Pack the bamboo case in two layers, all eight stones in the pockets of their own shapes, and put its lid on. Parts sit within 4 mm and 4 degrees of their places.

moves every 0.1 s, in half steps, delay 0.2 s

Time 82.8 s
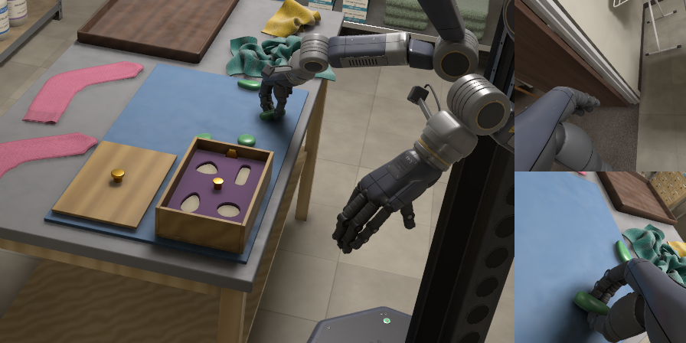C535 R528744677500600500448500585015t515533624i524563625m507563625r491540558l479540553e618679638 L559680487500600500593500537096t515512623i521394624m504394625r487393622l472396602e647671506

R498440486500494500500r499501499l500501499
R496426472500490500500
R490426449500484500500
R486436430500480500500r500502499l500501499
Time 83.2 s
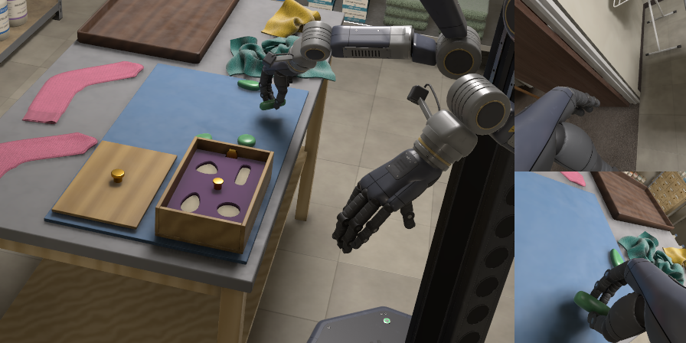C535 R527732673500600500445500583015t515533624i524563625m507563625r490541557l478541551e621677640 L559680488500600500593500537096t515512623i521394624m504394625r487393622l472396602e647671506

R482452415500474500500
R480468405500472500500
R478484400498470499500
R478492400498470499500
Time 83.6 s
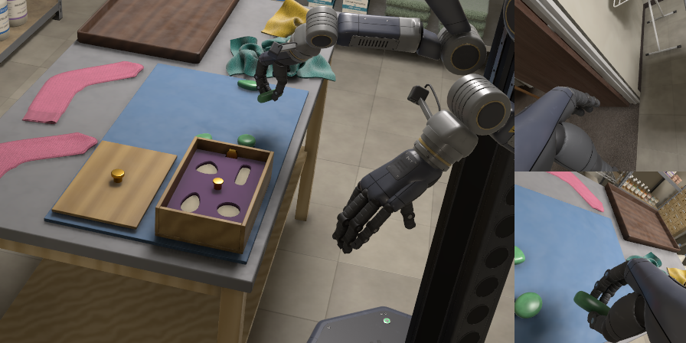C535 R524721655500600501430499572015t515533624i524563625m507563625r490543556l478542551e621677644 L559680487500600500593500537096t515512623i521394624m504394625r487393622l472396602e647671506

R478498400498470499500
R478500400499470502500
R481502399499470502500
R481502399498470499500
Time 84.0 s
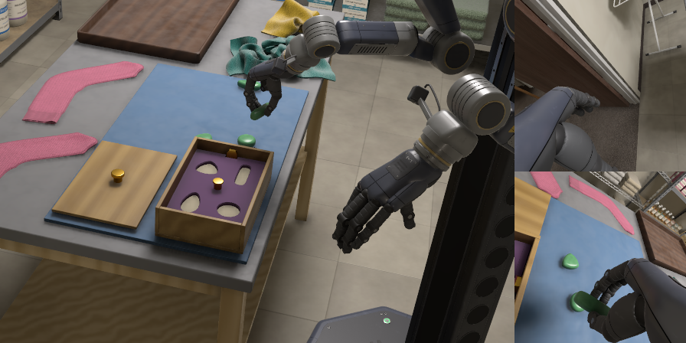C535 R518720632500600501416499554015t515533624i524563625m507563625r490543556l478542551e613681648 L559680487500600500593500537096t515512623i521394624m504394625r487393622l472396602e647671506

R478502400498468499500
R479502402498470499500
R483504413498474499500
R486508430499478502500
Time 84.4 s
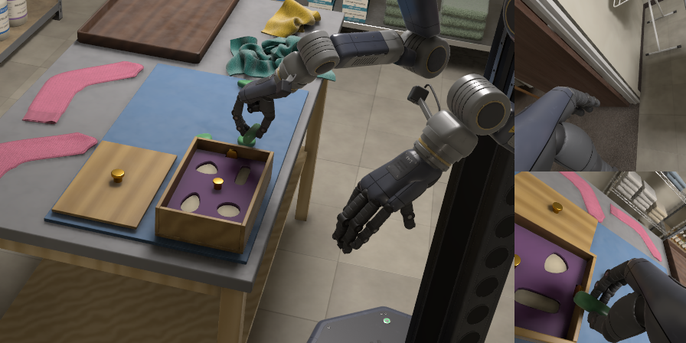C535 R514721610500600500406500533015t515533624i524563625m507563625r490543556l478542551e599686649 L559680487500600500593500537096t515512623i521394624m504394625r487393622l472396602e647671506

R491510452499484502500
R497510474498492499500
hold
R500500500
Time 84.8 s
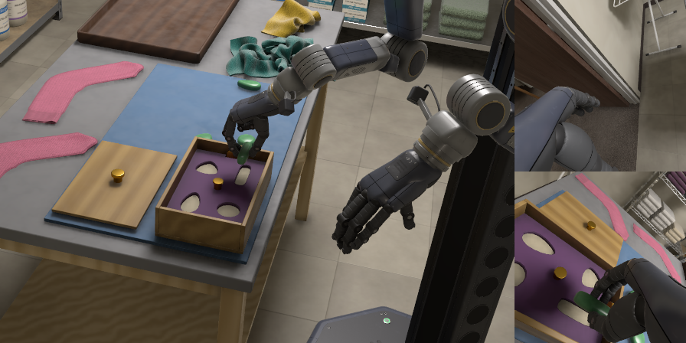C535 R511723598500600501402500522015t515533624i524563625m507563625r490543556l478542551e591687648 L559680487500600500593500537096t515512623i521394624m504394625r487393622l472396602e647671506

hold
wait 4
R503498503
hold
hold
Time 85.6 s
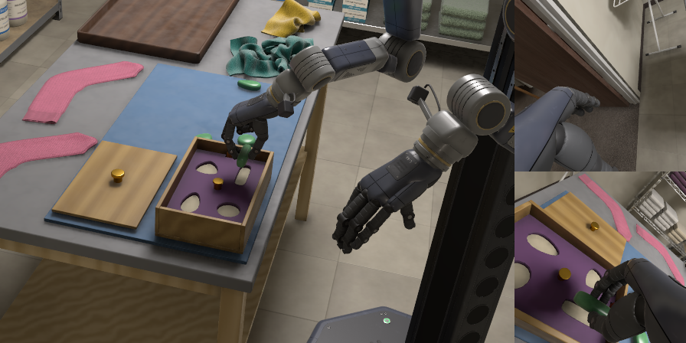C535 R511723598500600500402500521015t515533624i524563625m507563625r490543556l478542551e591687648 L559680487500600500593500537096t515512623i521394624m504394625r487393622l472396602e647671506

R501510503
R503524503
R503536503
R503540503
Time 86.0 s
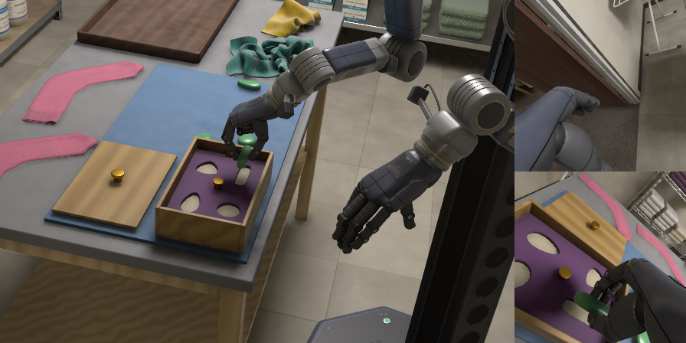C535 R511726598500600500402500522015t515533624i524563625m507563625r490543556l478542551e592687648 L559680487500600500593500537096t515512623i521394624m504394625r487393622l472396602e647671506

R501532503
R502520501t501511497i499494498m499494497
R502510501t500504499i500498499m500498499
Rt500499500i500501500m500501500
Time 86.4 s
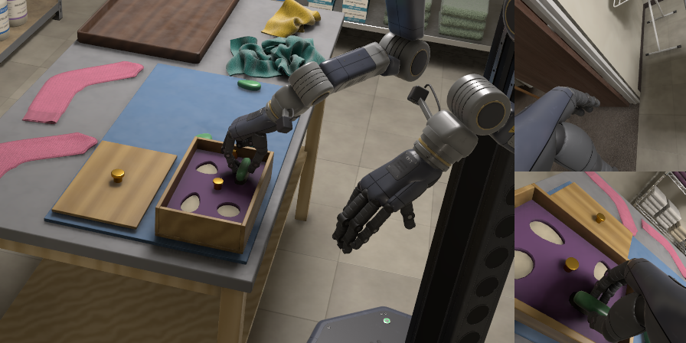C535 R511733598500600500402500522015t515533624i524563625m506563625r490543556l478542551e593687649 L559680487500600500593500537096t515512623i521394624m504394625r487393622l472396602e647671506

R501498503t500498500i500502500m500502500
hold
Rm500501500
Rt500499500r500499502l500499501
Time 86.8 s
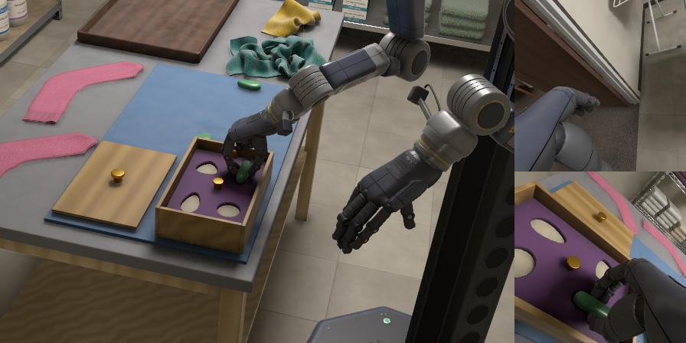C535 R511733598500600500402500521019t515530624i524565625m506565624r490543556l478542551e593687649 L559680487500600500593500537096t515512623i521394624m504394625r487393622l472396602e647671506

Rt500498500i500501500r500498504l500499503
Rr500497505l501498506
Rm500501501r500499506l500499504
hold
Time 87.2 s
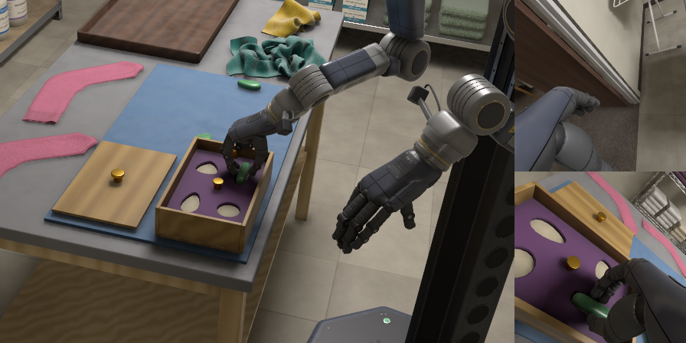C535 R511733598500600500402500521021t515529624i524565625m506565625r490541560l478540554e593687649 L559680487500600500593500537096t515512623i521394624m504394625r487393622l472396602e647671506

Rt500499500r500500504l500500502
Ri499500501r500500502
R501496503r500500502
R501482503l501500502
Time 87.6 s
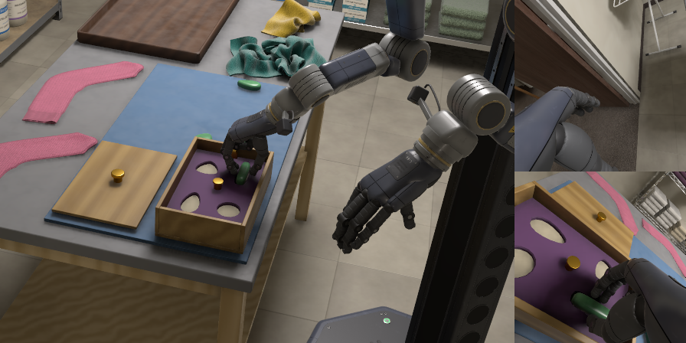C535 R511733598500600500402500521023t514528624i524566625m506566626r490540565l478540557e593687649 L559680487500600500593500537096t515512623i521394624m504394625r487393622l472396602e647671506

R501466507499496502500t501495501i500505500m500504500
R501448522499484502500t501487501i500513500m500513500
R502438543500472500500t500486501i500514500m500514500l500499501
R505452562501458498500t500490500
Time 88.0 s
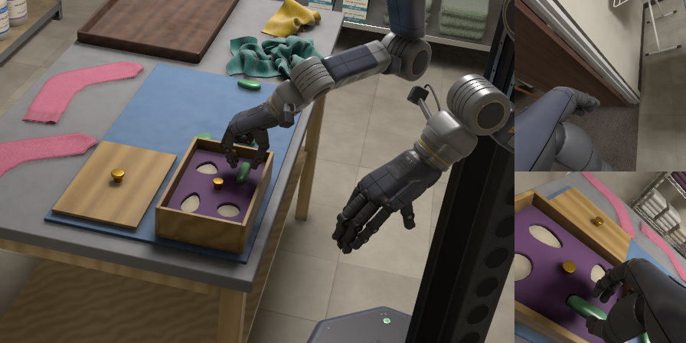C535 R511726600500600500401500516033t515523625i524571626m506571626r490541566l479540559e596687649 L559680487500600500593500537096t515512623i521394624m504394625r487393622l472396602e647671506

R505472575501446498500
R502488580500442500500
R502498582499442502500
R502504582499440502500
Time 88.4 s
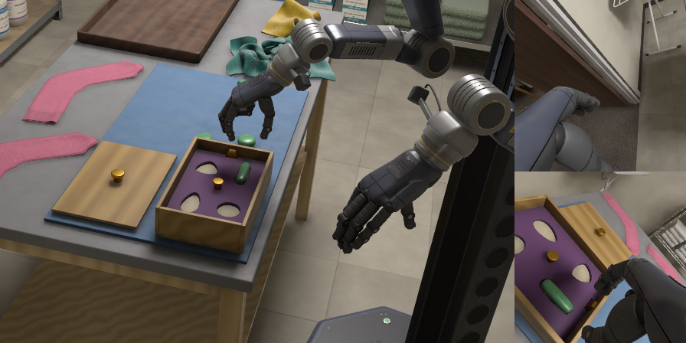C535 R512719615501600500402501480052t515513625i523580626m506581626r490541566l478539560e608683649 L559680487500600500593500537096t515512623i521394624m504394625r487393622l472396602e647671506

R504508581500440500500
R502516580500440500500
R503524579499442502500
R504536568499448502500
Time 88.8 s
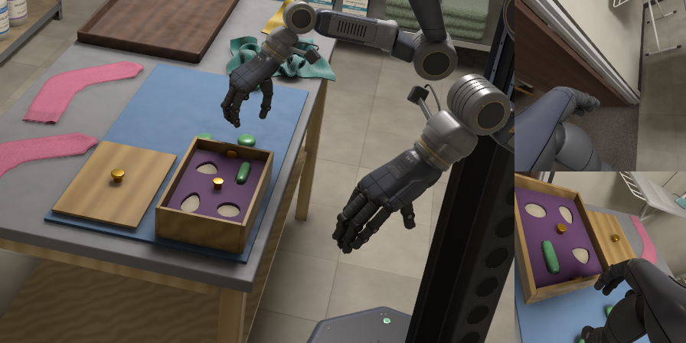C535 R513721633501600500420501440053t515513625i523580626m506581626r490541566l478539560e606684646 L559680487500600500593500537096t515512623i521394624m504394625r487393622l472396602e647671506

R503546554500458500500
R502544534502474501500
R501534516502488501500
R502518505
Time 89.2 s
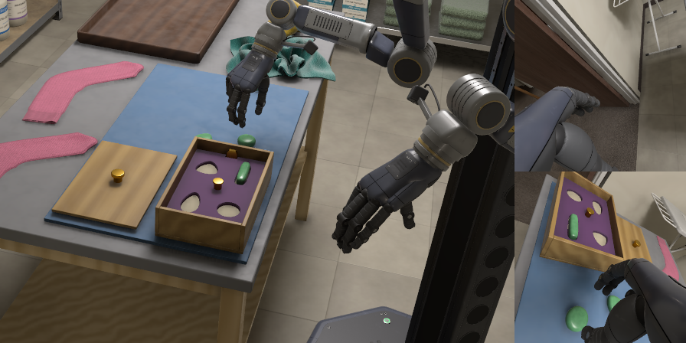C535 R513730644500600499442500418053t515513625i523580626m506581626r490541566l478539560e596687642 L559680488500600500593500537096t515512623i521394624m504394625r487393622l472396602e647671506

hold
R502500501
hold
R502502501
R502512501
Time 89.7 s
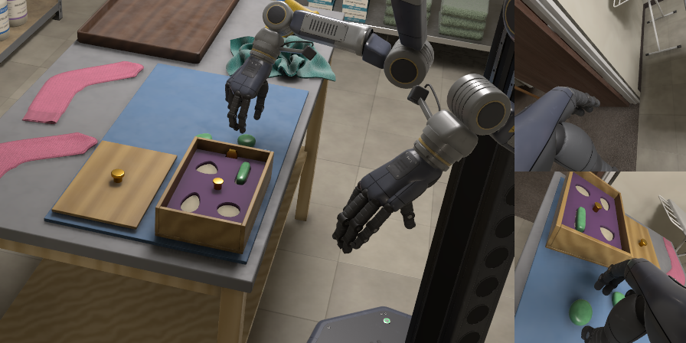C535 R513733645500600500443500418053t515513625i523580626m506581626r490541566l478539560e596687642 L559680487500600500593500537096t515512623i521394624m504394625r487393622l472396602e647671506

R503526499
R503538499
R502544501t500506500i500496500m500495500
R502538501t500513500i500488500m500488500
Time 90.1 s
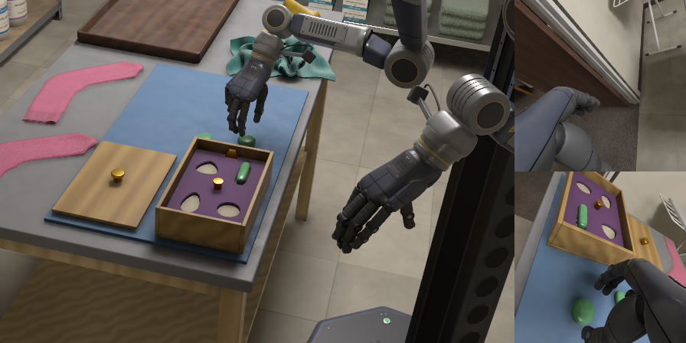C535 R513737644500600500443500418053t515513625i523580626m506581626r490541566l478539560e596687642 L559680487500600500593500537096t515512623i521394624m504394625r487393622l472396602e647671506

R500526500i500488500m500488500
R500514500t500506499i500497499m500497499
R503506503t501511497i499497498m500497498r500500498l501501498
Rt501519495i499494498m500494497r500500497
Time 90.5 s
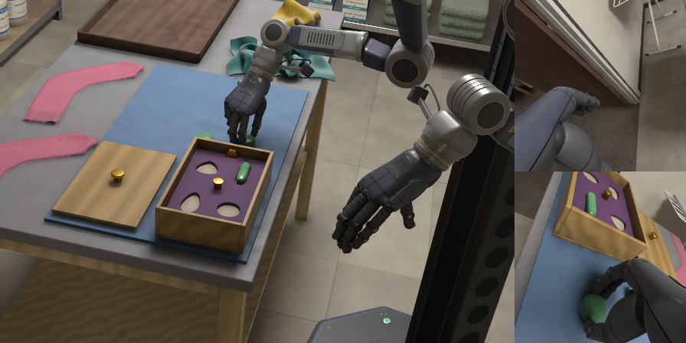C535 R513744644500600500443500418037t515520625i524572626m506572626r490541566l478539560e596687642 L559680487500600500593500537096t515512623i521394624m504394625r487393622l472396602e647671506

Ri499492499l501500497
Rm499492498r500500497l500500497
Rr500500497
R502498501r500500497l500500498
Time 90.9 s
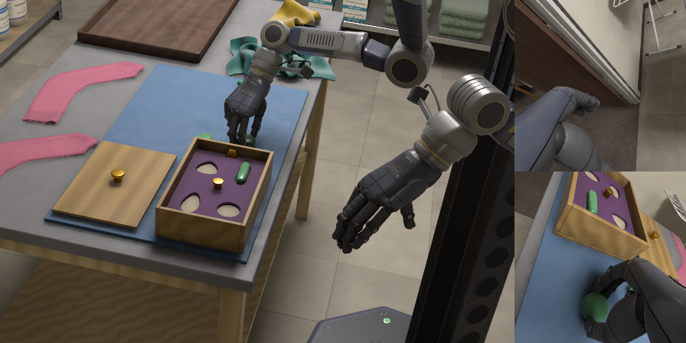C535 R513744644500600500443500418035t515523624i524573625m507573625r490541563l479539557e596687642 L559680488500600500593500537096t515512623i521394624m504394625r487393622l472396602e647671506

R500484500i499491498m500492498r500500497l501501498
R500464496
R500438485r500501497l500501498
R499420469500502500500
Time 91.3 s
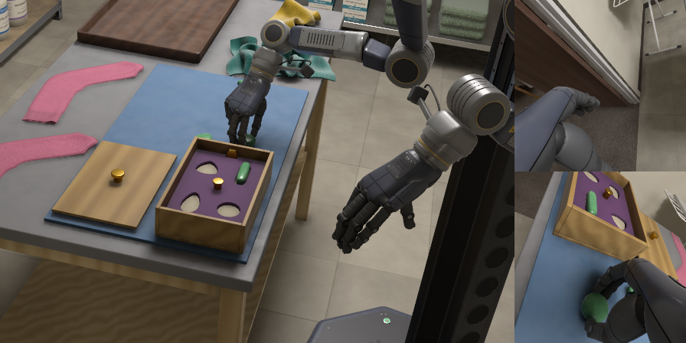C535 R513742644500600500443500418035t515523624i523573625m506573625r490540559l479540554e596687643 L559680487500600500593500537096t515512623i521394624m504394625r487393622l472396602e647671506

R496420443500504500500
R493432420498504499500r499501499l500501498
R492452404498504499500
R489470396500506500500
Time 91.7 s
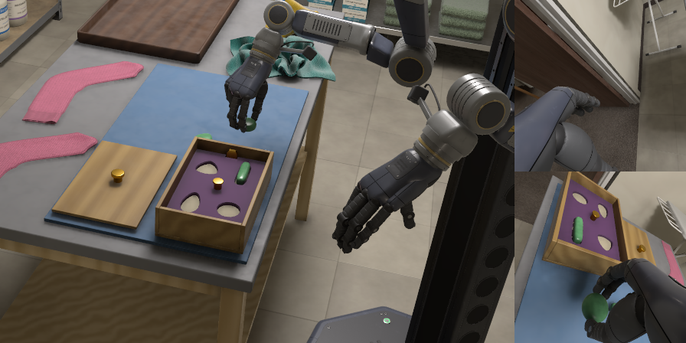C535 R512726634500600500442500419035t515522624i523573625m506573625r490541557l479541552e598686644 L559680488500600500593500537096t515512623i521394624m504394625r487393622l472396602e647671506

R489484391499506502500r500501499
R489492389497506501500
R491498390
R491500390500506500500
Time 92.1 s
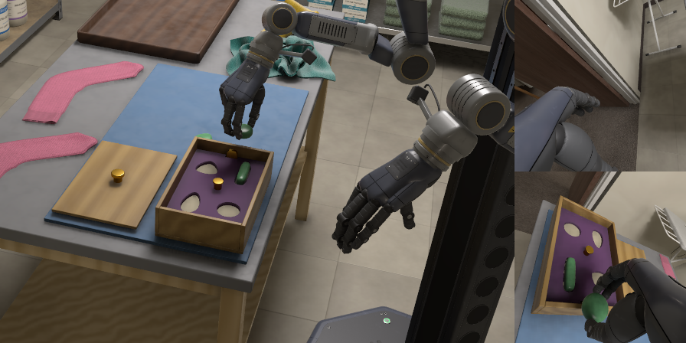C535 R509720611500600500439500421035t515522624i523573625m506573625r490542556l478542551e595687647 L559680487500600500593500537096t515512623i521394624m504394625r487393622l472396602e647671506

R489500389500506500500
R489502391499506502500
R490504398497506501500
R493506411497504501500
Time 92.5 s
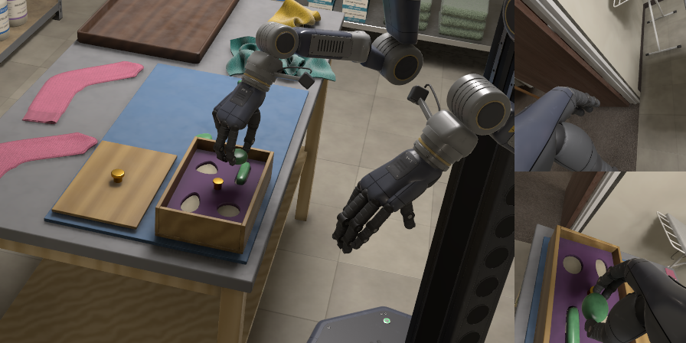C535 R507720586500600501436501423035t515522624i523573625m506573625r490543556l478542551e584688645 L559680487500600500593500537096t515512623i521394624m504394625r487393622l472396602e647671506

R495510438
R497510463500502500500
R500506485
hold
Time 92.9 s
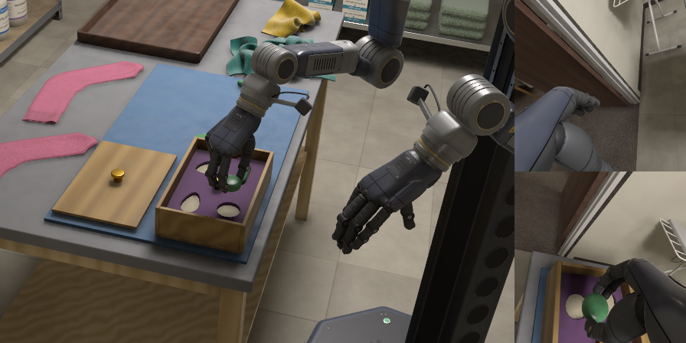C535 R505723569500600500434500425035t515522624i523573625m506573625r490543556l478542551e576688640 L559680487500600500593500537096t515512623i521394624m504394625r487393622l472396602e647672506

hold
hold
R501510503
R501524503
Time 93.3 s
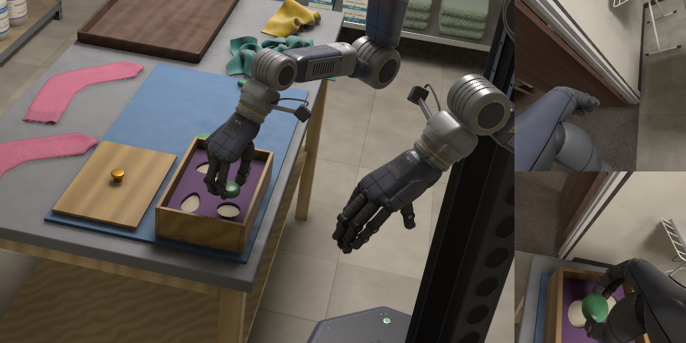C535 R505723568500600500433500425035t515522624i523573625m506573625r490543556l478542551e576688640 L559680487500600500593500537096t515512623i521394624m504394625r487393622l472396602e647672506

R501536503
R501540503
R501532503
R503520503t501512498i500494499m500494499
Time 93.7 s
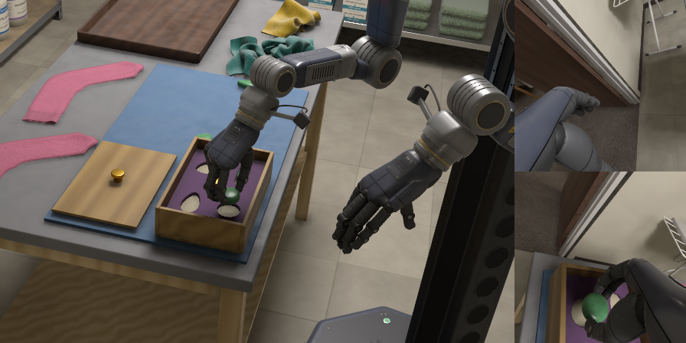C535 R505729568500600500433500425035t515522624i523573625m506573625r490543556l478542551e577688641 L559680487500600500593500537096t515512623i521394624m504394625r487393622l472396602e647672506

R501510503499500502500t500504500i500498500m500498500
Rt500499500i500501500m500501500
Rt500498500i500502500m500502500
Rt500498500i500503500m500503500
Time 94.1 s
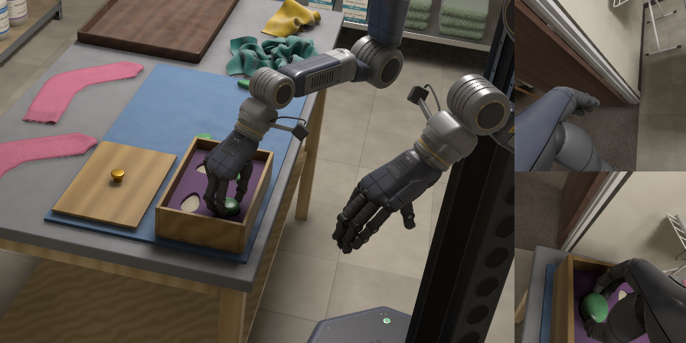C535 R505733568500600500433500425037t515521625i524573625m506573625r490543556l478542551e578688641 L559680487500600500593500537096t515512623i521394624m504394625r487393622l472396602e647671506

hold
Rt500498500m500501500r500500501l500500501
Rr500500503l500499504
Rr500499503l501497504
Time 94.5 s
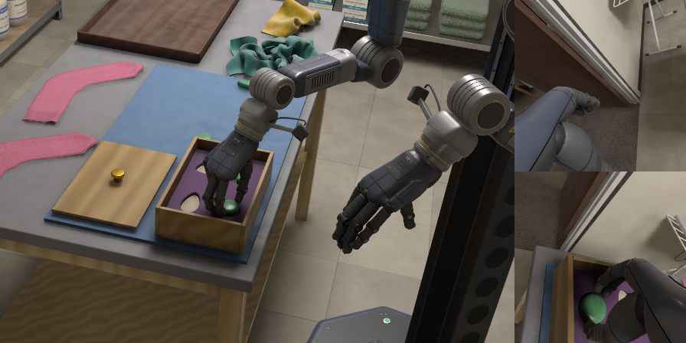C535 R505733568500600500433500425042t515519625i524576625m506576626r490543556l478542551e578688641 L559680487500600500593500537096t515512623i521394624m504394625r487393622l472396602e647671506

Rr500498507l500499504
R502498501
Rr500500504l500500502
Rr500500502
